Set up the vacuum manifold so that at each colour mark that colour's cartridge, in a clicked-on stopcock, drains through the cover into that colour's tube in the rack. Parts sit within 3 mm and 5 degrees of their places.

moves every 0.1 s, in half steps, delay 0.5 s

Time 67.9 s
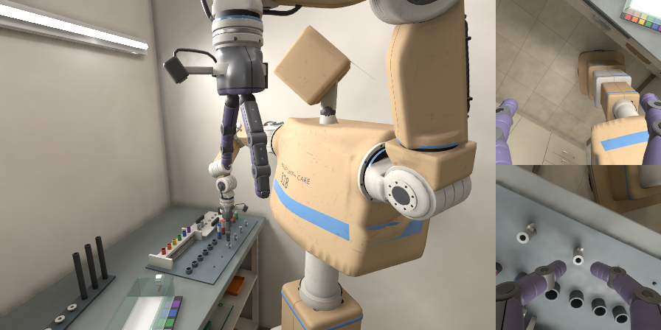C514 R479644506500600497504497400025t500479646i500521646e491541549 L498523337500600500467500594126t500575646i500426647e553466343

R503528501t500504500i500496500
R503530501
R502522499i500496500
R504512499t500504500i500496500
Ri500496500
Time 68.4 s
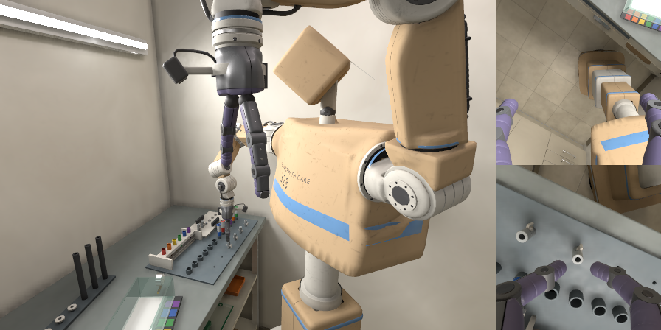C514 R479645506500600497504497400025t500479646i500521646e491541549 L498523337500600500467500594126t500575646i500426647e553466343

Rt500504500i500496500
Rt500504500i500496500
Ri500498500
R502494499t500502499i500495498
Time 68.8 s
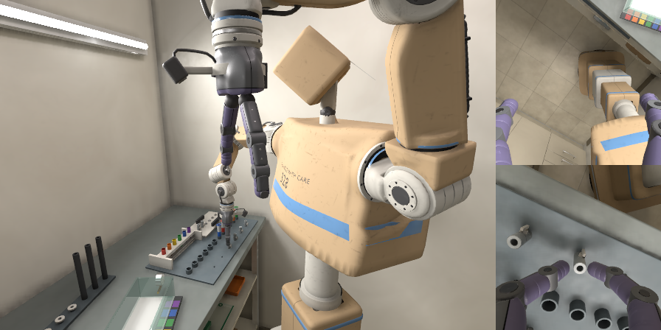C514 R478651506500600498504498400017t500483645i500517646e488544547 L498523337500600500467500594126t500575646i500426647e553466343

R501482497t500506497i500488495
R497466499t500509496i500483493
R483450507t500509496i500485494
R464444518t500510496i500485494
